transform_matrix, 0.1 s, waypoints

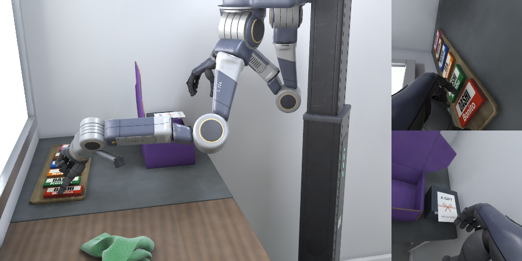R 377 -147 166, 0 -1 -100, 100 10 0, 60, tips 15 9 125, 21 84 126, 4 85 125, -12 85 122, -27 87 109. L 516 490 37, 48 33 -81, -53 85 3, 47, tips 15 -4 125, 15 -89 126, 6 -44 74, -10 -40 66, -21 -39 60. Base. Camera -400 1463 610, 43 -85 -31, -90 -44 -3
right matrix: -0.098 0.995 0.005 0.377 0.995 0.098 -0.006 -0.147 -0.006 0.004 -1.000 0.166; gripper: 0.060; thumb: 0.015 0.009 0.125; index: 0.021 0.084 0.126; middle: 0.004 0.085 0.125; ring: -0.012 0.085 0.122; little: -0.027 0.087 0.109
left matrix: -0.698 -0.528 0.484 0.516 -0.410 0.849 0.333 0.490 -0.586 0.034 -0.809 0.037; gripper: 0.047; thumb: 0.015 -0.004 0.125; index: 0.015 -0.089 0.126; middle: 0.006 -0.044 0.074; ring: -0.010 -0.040 0.066; little: -0.021 -0.039 0.060
base: 0.000 0.000 0.000

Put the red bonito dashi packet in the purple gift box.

right matrix: -0.089 0.996 -0.002 0.377 0.996 0.089 -0.002 -0.148 -0.002 -0.002 -1.000 0.165; thumb: 0.015 0.010 0.124; middle: 0.004 0.084 0.125; little: -0.028 0.087 0.109
left matrix: -0.687 -0.528 0.498 0.519 -0.425 0.849 0.314 0.485 -0.589 0.005 -0.808 0.035; middle: 0.006 -0.044 0.075
base: 0.000 0.000 0.001
